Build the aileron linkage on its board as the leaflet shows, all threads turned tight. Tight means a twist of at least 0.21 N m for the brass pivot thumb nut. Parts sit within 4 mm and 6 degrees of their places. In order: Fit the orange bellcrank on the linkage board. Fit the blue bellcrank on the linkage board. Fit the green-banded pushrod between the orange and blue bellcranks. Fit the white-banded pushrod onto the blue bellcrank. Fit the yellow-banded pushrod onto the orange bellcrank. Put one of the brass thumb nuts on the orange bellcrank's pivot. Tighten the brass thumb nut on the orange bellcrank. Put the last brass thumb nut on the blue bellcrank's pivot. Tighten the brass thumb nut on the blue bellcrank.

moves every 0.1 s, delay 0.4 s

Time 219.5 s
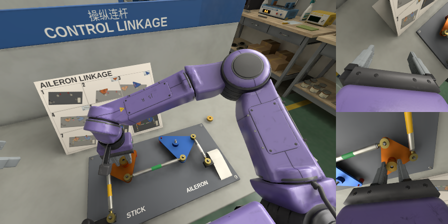C545 R461621305500600500401500486030e540542318 L377601302528585545585500448094e371572196 E480546

R499500499500568500500
R498500499500568500500e499496497
R498500500500569500500
R498500500500569500500
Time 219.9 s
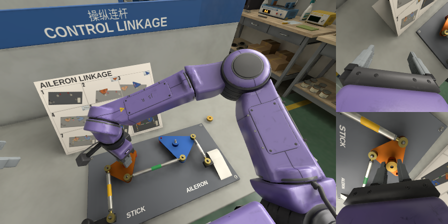C545 R461621305500600500423500563030e540542318 L377601302527585545585500448094e371572196 E480546

R498500500500569500500
R498500500500568500500
R498499500500568500500
R498499501501569500500
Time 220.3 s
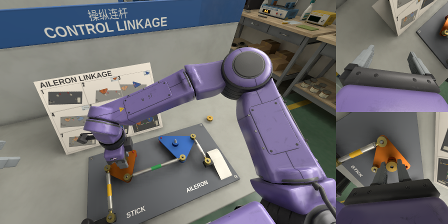C545 R461621305500600500494500600030e540541318 L377601302527585545585500448094e371572196 E480546

R498499501501569500500
R498499501501569500500e498495497
R499499501501568500500
R499499501500568500500
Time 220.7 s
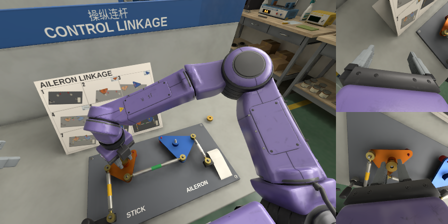C545 R461621305500600500569500573030e540541318 L377601302528585545585500448094e371572196 E480546

R499499501500569499500
R499499501500569499500
R500499501500569499500
R500499501500569499500e498494495
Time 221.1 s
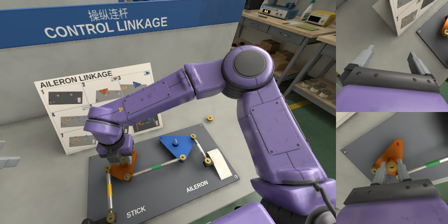C545 R461621305500600500600500499030e540540317 L377601302528585545585500448094e371572196 E480546

R500499501500569499500
R500499501500568499500
R500499501500554499500e497493495
R500499501500532500500
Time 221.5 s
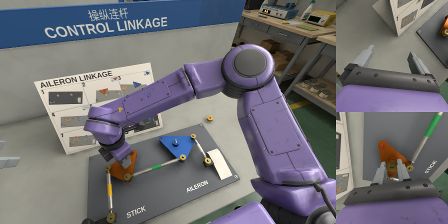C545 R461621305500600500567500426030e540539317 L377601302528585545585500448094e371572196 E480546

hold
hold
hold
R500499500500500500510
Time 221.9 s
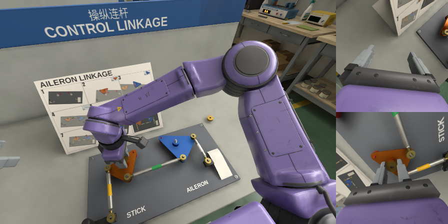C545 R461621305500600500500500400030e539537315 L377601302528585545585500448094e371572196 E480546

R500499500500500500509
hold
R501500500500486500500
R501500500500464500500
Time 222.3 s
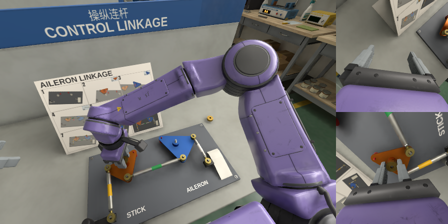C545 R461621305500600500494500400030e539537315 L377601302528585545585500448094e371572196 E480546

R501500500500444500500
R500500500500435500500
R500500499500432500500
R500500500500432500500
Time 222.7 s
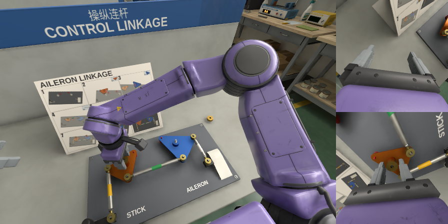C545 R461621305500600500502500400039e539536315 L377601302528585545585500448094e371572196 E480546

R500500500500432500500
R500500500500432500500
R500500500500431500500
R500500500500431500500
